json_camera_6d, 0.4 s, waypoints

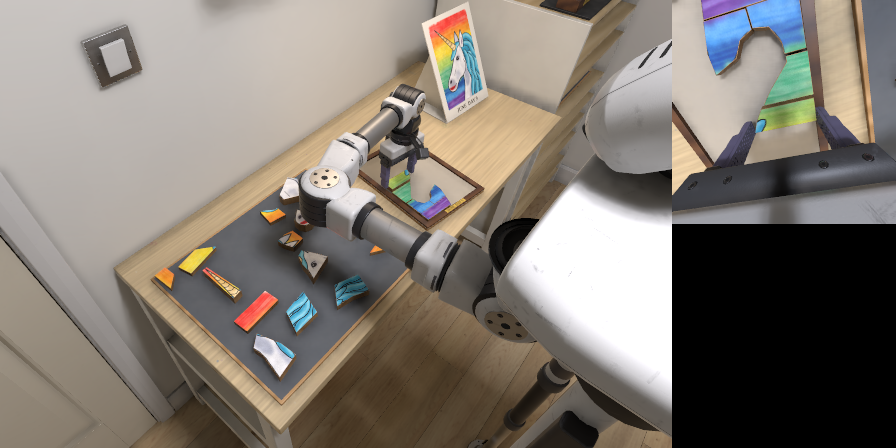R 163 -129 1199, 0 67 74, -78 47 -43, 84. Base. Camera 842, 0 -67 -74
{"arm": {"position": [0.163, -0.129, 1.199], "rotation": [0.632, 0.573, -0.522, -0.775, 0.467, -0.426], "gripper": 0.084}, "base": [0.000, 0.000, 0.000]}

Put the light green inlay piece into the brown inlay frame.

{"arm": {"position": [0.164, -0.123, 1.203], "rotation": [0.632, 0.579, -0.515, -0.775, 0.464, -0.429], "gripper": 0.074}, "base": [0.000, 0.000, 0.000]}
